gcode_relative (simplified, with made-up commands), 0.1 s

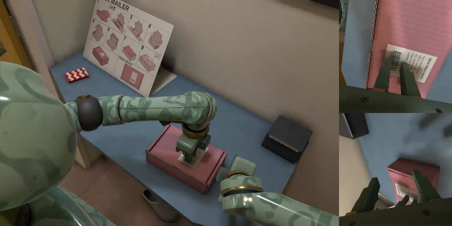R 452 -167 137, 65 20 -73, -74 -5 -67, 60. L 468 -33 86, 0 -1 -100, 100 0 0, 18. Base. Camera 49 -194 761, 58 34 -74, 53 -85 3

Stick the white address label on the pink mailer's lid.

T1 G91 G1 X1.3 Y-1.7 Z0.8
T2 G91 G1 X-0.3 Y0.1 Z-3.8
